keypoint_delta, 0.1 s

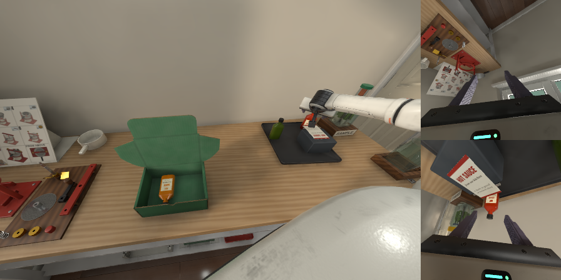R 542 401 632, 51 60 61, -77 0 64, 80. L -591 200 -77, -67 71 22, -30 0 -95, 80. Base. Head -27 43. Camera 549, 0 68 73, 100 0 0

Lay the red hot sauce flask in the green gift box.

R513528517500501500500501500 L500500501 B500500500
